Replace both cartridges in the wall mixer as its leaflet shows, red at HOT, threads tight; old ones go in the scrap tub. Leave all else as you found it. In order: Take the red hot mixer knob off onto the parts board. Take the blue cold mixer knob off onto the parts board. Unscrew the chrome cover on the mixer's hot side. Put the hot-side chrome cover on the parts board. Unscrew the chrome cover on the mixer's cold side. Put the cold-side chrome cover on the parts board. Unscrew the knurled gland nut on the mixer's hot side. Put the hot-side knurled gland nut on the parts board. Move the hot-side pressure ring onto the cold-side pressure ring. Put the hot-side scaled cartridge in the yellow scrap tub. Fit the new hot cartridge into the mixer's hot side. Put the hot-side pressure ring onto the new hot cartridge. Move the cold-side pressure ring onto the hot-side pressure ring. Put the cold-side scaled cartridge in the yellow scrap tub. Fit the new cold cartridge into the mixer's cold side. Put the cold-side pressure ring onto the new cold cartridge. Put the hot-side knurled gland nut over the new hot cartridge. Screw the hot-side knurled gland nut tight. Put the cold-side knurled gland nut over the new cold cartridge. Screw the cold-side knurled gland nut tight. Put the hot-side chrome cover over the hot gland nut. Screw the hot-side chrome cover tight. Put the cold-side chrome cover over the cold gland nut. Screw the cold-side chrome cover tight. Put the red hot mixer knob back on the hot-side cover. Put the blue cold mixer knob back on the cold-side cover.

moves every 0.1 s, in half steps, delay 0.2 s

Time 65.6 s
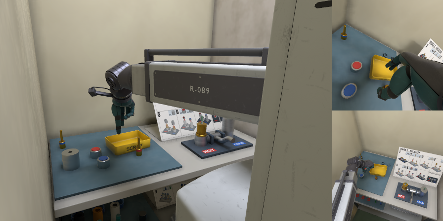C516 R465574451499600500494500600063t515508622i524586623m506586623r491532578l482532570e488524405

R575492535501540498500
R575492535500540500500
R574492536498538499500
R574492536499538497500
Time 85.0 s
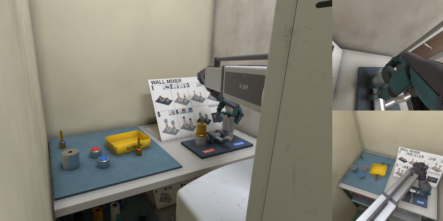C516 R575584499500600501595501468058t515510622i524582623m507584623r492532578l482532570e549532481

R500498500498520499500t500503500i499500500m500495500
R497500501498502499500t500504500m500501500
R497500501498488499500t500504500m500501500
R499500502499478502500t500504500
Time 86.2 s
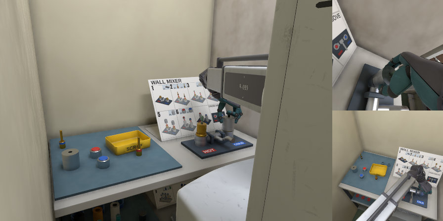C516 R575584500500600499597500525048t515516622i524579623m506580623r492531575l483531566e550532465

R498498499502394501500r500499496l500499496
R499498497502394501500
R499498497502394501500r500499496
R501498498502394501500r500499496l500501498
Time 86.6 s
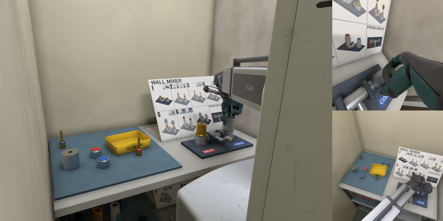C516 R575584499500600499544501590048t515516622i524579623m507580623r492529570l484530560e566531448

R500498500501394503500
R500498500501396503500r500500496
R500498500502404504500
R502498501501416503500t501512498i499493500m500493499
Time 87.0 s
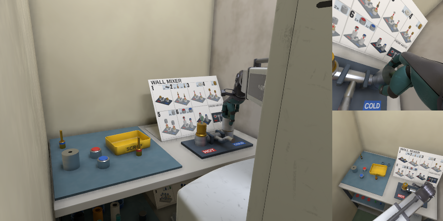C516 R575584499501600499479501598048t515516622i524579623m507580623r492528567l483531557e579531449

R502498501501436503500t500505499i500497500m500497499r500500499
R499498502499458502500t499500500i500501500m500501500r500500501
R499498502499478502500t499500500
Rt499500500i500501500m500501500
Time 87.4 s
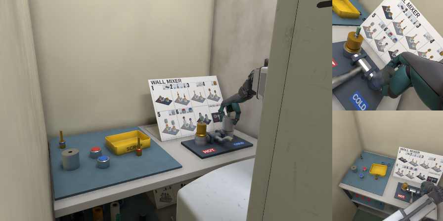C516 R575584499501600500427500569049t516515622i524579623m507580623r492528565l483531557e591532458

R500500500500498500500t499500500i500501500m500502500
Rt499499500i500503500m500503500
R499500502t499494500i500506500m500506500r500500502l500500502
Rt500492500i500508500m500507500r500500503l500500506
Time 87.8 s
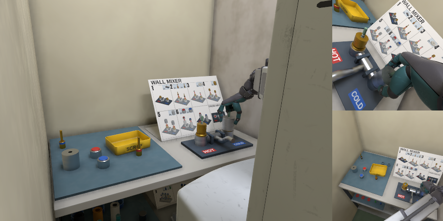C516 R575584499500600500421500561053t515513622i524581623m507582623r492528566l483531557e592532460

Rt500494500r499502506l500499507
R500502500500504500500r499502506l499501508
R500502500500512500500i500501500r499502506l500501505
R499500502500520500500r500501504
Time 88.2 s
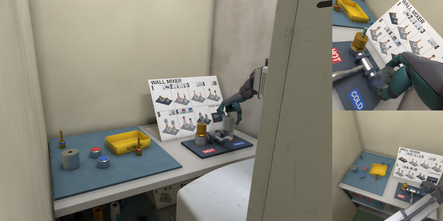C516 R575584499500600500421500561067t515506622i524588623m507589623r492529571l483530563e592532461

R499500502500536500500r500501503l500501502
R499500502500556500500r500501502l500501502
R497500501500578500500l500501504
R497500501500594500500r500500501
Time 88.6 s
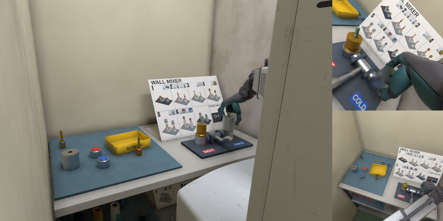C516 R575584499500600500440500580068t514506622i524589623m507589623r491531577l482532567e589532455

R496500502500602500500
R498500503501604498500
R498500503501604498500
R498500503501606498500
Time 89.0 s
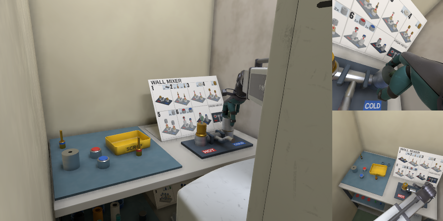C516 R575584499499600499498501600068t514506622i524589623m507589623r491532578l482532570e578531448

R500500504499606497500
R500500504499606497500
R500500504499606497500
R501500503499606497500
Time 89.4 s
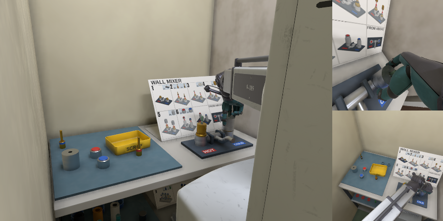C516 R575584499499600500567501574068t514506622i524589623m507589623r491531579l482532570e561531450

R501500503497606498500t501504500i500499500m500497500
R501500503497606498500t501505500i500497500m500495500
R501500503497600498500i500496500
R502500501498588499500t500503500i500495500m500495500
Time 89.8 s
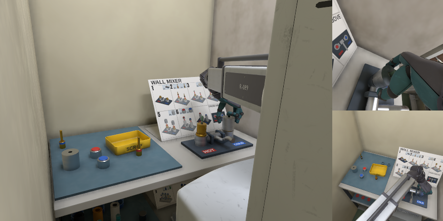C516 R575584499499600501600501497063t515509622i524588623m507587623r491531579l482532570e549532471

R502500501497570501500i500495500m500495500
R502500501497548501500t500502500i500495500m500495500
R501500503497526501500t500502500i500495500m500495500
R499498502497508501500t500503500i500495500m500499500
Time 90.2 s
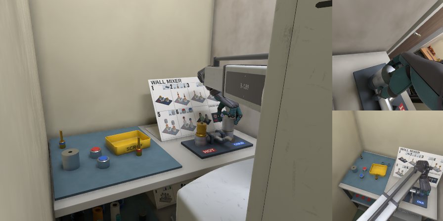C516 R575584499500600501586500448054t515512622i524582623m507581623r491531579l482532570e550532485

R499498502498492499500t500503500i500499500
R497500501500480500500t500504500i500501500
R497500501500464500500t500502499i500499500m500497499
R499500502500444500500t500507499i499494500m500493499r500499497l500500499
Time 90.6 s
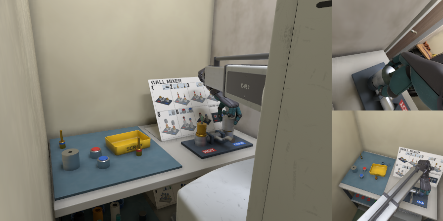C516 R575584500500600500587500451051t516514622i524581623m506581623r491531579l482532570e550532485

R499500502500422500500t500512498i499490500m500490498r500499496l501499496
R497500501500406500500t500513497
R497500501500398500500t501514497m500490498r500499496l502499496
R496500500502396501500i499492499m500491498r500499496l501500496
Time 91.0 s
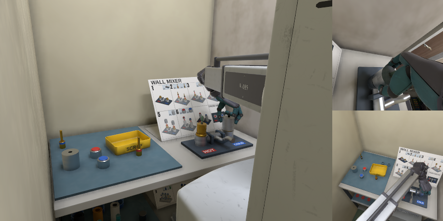C516 R575584500500600499600500501049t515515622i524579623m506579623r492531576l483531567e549532471

R496500500502394501500r500499496l501500496
R497500498502394501500r500499496l501499496
R497498498502394501500r500499496l501500496
R498498499503396502500
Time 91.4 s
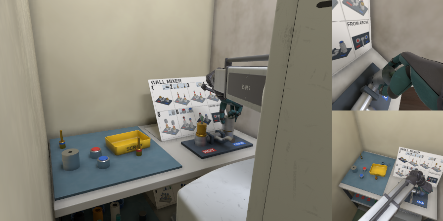C516 R575584499500600498578501563048t515516622i524579623m506580623r492530572l483531562e554532457

R498498499503396502500r500499496l500500498
R498498499502396501500t501513498r500499496l500500498
R500498500501394503500
R500498500501394503500r500500496
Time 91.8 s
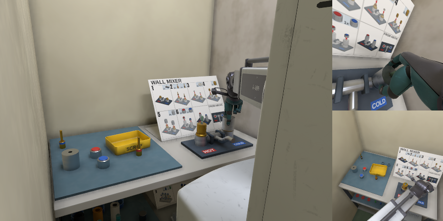C516 R575584499501600499504501600048t515516622i523579623m506580623r492528568l484531558e573531447

R500498500501400503500
R500498500501412503500
R500498500500430504500t500507499i500496500m500496499r500500499
R500498500498452503500t499500500i500501500m500501500r500500501
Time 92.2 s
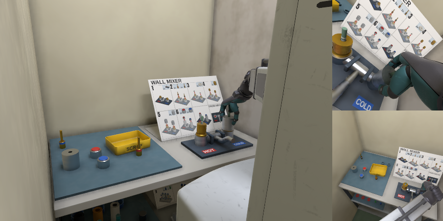C516 R575584499502600500443501582048t515515622i524578623m506579623r492528566l484531557e586531453

R498498499499474502500t499500500
R497498501499492502500t500499500i500501500m500501500
R499500502499508502500t500499500i500501500m500501500
R499500502499520502500t500499500i500502500m500501500
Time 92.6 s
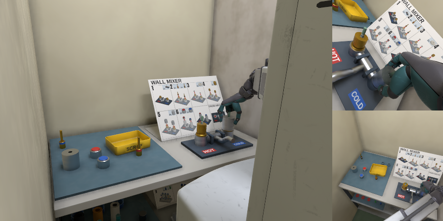C516 R575584499500600501421500562051t515514622i524579623m506581623r492528567l484531557e592532460

R499500502500536500500t500495500i500505500m500505500l500500501
R499500502500558500500t500492500i500509500m500508500r500501504l499500502
R497500501500578500500t500493500r500501506l499500508
R497500501498594499500t500497500r500501505l499500506
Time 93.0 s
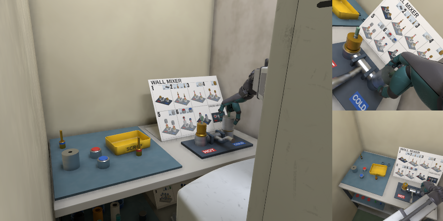C516 R575584499500600500440500580061t515509622i524585623m506585623r492528567l483531558e589532455

R496500502499602497500r499502507l500501509
R498500503501606498500l500501507
R498500503501606498500l500502506
R498500503501606498500r500501502l500501502
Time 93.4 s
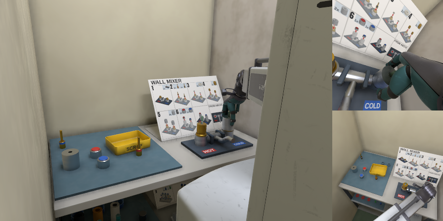C516 R575584499500600499497501600068t515506622i524589623m506589623r492530575l483531566e578531448

R500500504501604498500l500501502
R500500504499606497500
R500500504499606497500
R501500503499606497500
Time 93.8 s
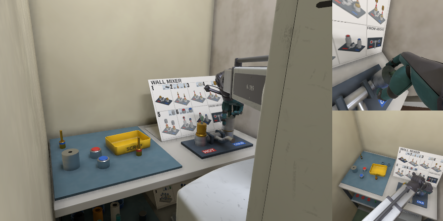C516 R575584499498600500567501574068t515506622i524589623m506589623r491531578l482532569e561531450

R502500504498606496500t500504500i500498500m501497500
R502500504497606498500t500505500i500497500m501495500
R501500503497600498500i500496500
R500500500497590501500t500503500i500495500m500495500
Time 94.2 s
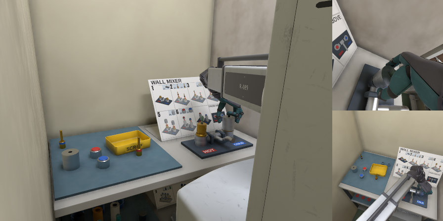C516 R575584500500600501600500507065t515508622i524588623m506588623r491532578l482532570e550532466

R502500501497570501500i500494500m500495500
R502500501497548501500i500495500m500495500
R502500501497528501500t500502500i500495500m500495500
Rt500503500i500495500m499500500
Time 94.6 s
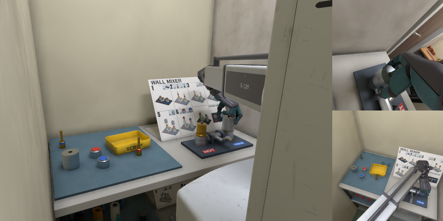C516 R575584500500600501587501451055t515512622i524582623m507582623r491532578l482532570e550532483

Rt500504500i500495500
R497500501498500499500t500504500i499500500m500501500
Rt500500499i500499500m500499500
Rt500505499i499496500m500496499r500499498
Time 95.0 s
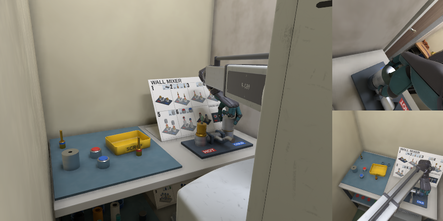C516 R575584499500600500583500444051t515514622i524579623m506582623r491532578l482532570e551532487

R500500500500498500500t500510498i499492499m500492498r500499496l501499497
R500498500500496500500t500514498i499490499m500491498l501499496
R500498500500490500500r500499496l502499496
R499498502500482500500t500514498r500499496l502499496
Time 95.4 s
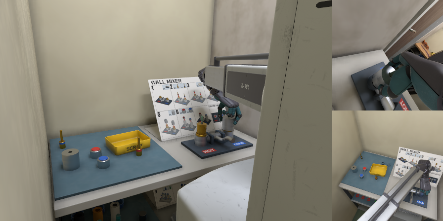C516 R575584499500600500583500445049t516515622i524579623m506580623r491531577l482532568e551532487

R499498502500464500500r500499496l501500496
R499498502500442500500r500499496l501499496
R497500501500422500500r500499496l501499496
R497500501503406499500r500499496l500500496
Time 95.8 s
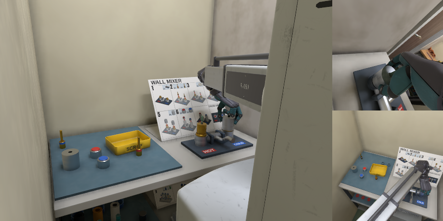C516 R575584500500600500593500462048t515516622i524578623m506580623r492530572l484531563e550532483

R497498501503398499500
R497498501501394498500r500499496
R497498501501394498500t501514497r500500496l500501498
R497498498502394501500
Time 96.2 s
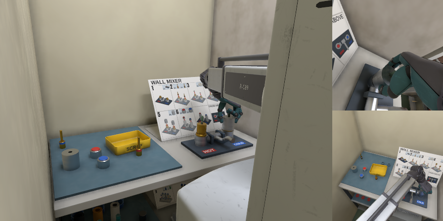C516 R575584500500600499593500538048t515516622i524578623m506580623r492529568l483531558e552532461

R497498498502394501500
R498498499502394501500m500492499r500500497
R498498499503394502500
R501498498503396502500
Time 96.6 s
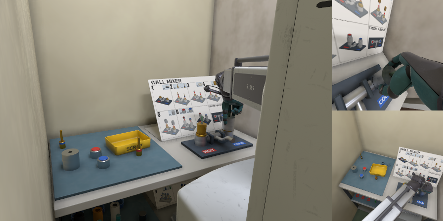C516 R575584499500600498540501592048t515516622i524578623m506580623r492529565l483531556e565531448

R501498498502396501500
R500498500502394501500
R500498500501400503500
R500498500501410503500
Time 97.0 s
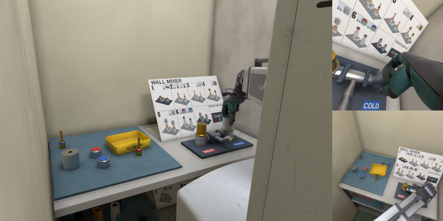C516 R575584499501600499476501597048t515516622i524578623m506580623r492529564l483531556e578531448

R500498500501428503500t501507499i500496500m500496499r500500499
R500498500499452502500t500501500i500501500m500501500r500500501
R500498500499474502500t499500500r499500500
R499498502499492502500t499499500i500501500m500501500r500500499
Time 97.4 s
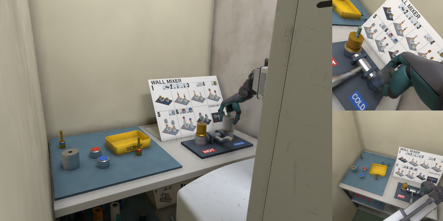C516 R575584499501600500424500565049t516515622i524579623m506580623r492528565l483531556e592531459

R499500502499508502500i500501500m500501500r500500499
R499500502499520502500t499499500i500502500m500502500r501500500
R499500502500536500500t500495500i500505500m500505500r500500501l500500502
R499500502500558500500t500491500i500509500m500508500r500501505l500500506
